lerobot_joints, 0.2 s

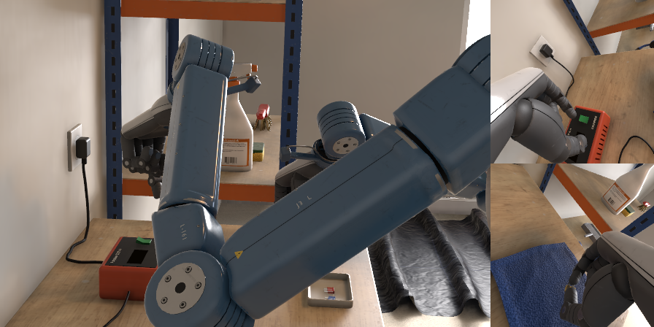R joints 48 16 -64 111 14 -110 81, 662 30 37, 0 1 -100, 96 -29 0, 0, tips 24 50 155, 26 78 157, 9 63 92, -14 59 82, -31 58 74. L joints 31 43 -14 123 40 -100 32, 679 338 176, 0 0 -100, -100 0 0, 21, tips 21 -37 177, 22 -96 178, 9 -62 106, -14 -57 94, -31 -56 84. Torso joints 421. Camera -475 1171 589, 73 -64 -24, -66 -75 3
{"right_j1.pos": 48.0, "right_j2.pos": 16.2, "right_j3.pos": -64.5, "right_j4.pos": 111.2, "right_j5.pos": 14.3, "right_j6.pos": -109.9, "right_j7.pos": 80.8, "right_grip.pos": 0, "right_thumb_x.pos": 24.2, "right_thumb_y.pos": 49.5, "right_thumb_z.pos": 154.6, "right_index_x.pos": 26.3, "right_index_y.pos": 78.4, "right_index_z.pos": 156.8, "right_middle_x.pos": 9.0, "right_middle_y.pos": 63.3, "right_middle_z.pos": 92.1, "right_ring_x.pos": -14.4, "right_ring_y.pos": 59.4, "right_ring_z.pos": 81.6, "right_little_x.pos": -30.5, "right_little_y.pos": 58.3, "right_little_z.pos": 74.0, "left_j1.pos": 31.2, "left_j2.pos": 43.1, "left_j3.pos": -14.3, "left_j4.pos": 123.3, "left_j5.pos": 39.9, "left_j6.pos": -100.2, "left_j7.pos": 32.3, "left_grip.pos": 15, "left_thumb_x.pos": 21.0, "left_thumb_y.pos": -36.8, "left_thumb_z.pos": 176.7, "left_index_x.pos": 21.7, "left_index_y.pos": -95.7, "left_index_z.pos": 177.9, "left_middle_x.pos": 8.9, "left_middle_y.pos": -62.0, "left_middle_z.pos": 105.5, "left_ring_x.pos": -14.1, "left_ring_y.pos": -57.2, "left_ring_z.pos": 94.0, "left_little_x.pos": -30.6, "left_little_y.pos": -55.7, "left_little_z.pos": 84.2, "t1.pos": 420.6}

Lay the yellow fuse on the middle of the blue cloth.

{"right_j1.pos": 47.0, "right_j2.pos": 13.9, "right_j3.pos": -65.6, "right_j4.pos": 108.5, "right_j5.pos": 11.7, "right_j6.pos": -110.7, "right_j7.pos": 83.3, "right_grip.pos": 0, "right_thumb_x.pos": 24.6, "right_thumb_y.pos": 54.2, "right_thumb_z.pos": 152.6, "right_index_x.pos": 26.3, "right_index_y.pos": 75.3, "right_index_z.pos": 155.6, "right_middle_x.pos": 9.0, "right_middle_y.pos": 63.4, "right_middle_z.pos": 92.1, "right_ring_x.pos": -14.6, "right_ring_y.pos": 59.1, "right_ring_z.pos": 81.7, "right_little_x.pos": -29.9, "right_little_y.pos": 58.3, "right_little_z.pos": 73.9, "left_j1.pos": 31.3, "left_j2.pos": 43.0, "left_j3.pos": -14.3, "left_j4.pos": 123.4, "left_j5.pos": 39.9, "left_j6.pos": -100.2, "left_j7.pos": 32.4, "left_grip.pos": 15, "left_thumb_x.pos": 20.8, "left_thumb_y.pos": -36.7, "left_thumb_z.pos": 176.8, "left_index_x.pos": 20.9, "left_index_y.pos": -96.2, "left_index_z.pos": 178.1, "left_middle_x.pos": 8.8, "left_middle_y.pos": -61.9, "left_middle_z.pos": 105.7, "left_ring_x.pos": -14.2, "left_ring_y.pos": -56.8, "left_ring_z.pos": 93.9, "left_little_x.pos": -30.1, "left_little_y.pos": -55.7, "left_little_z.pos": 84.2, "t1.pos": 420.7}
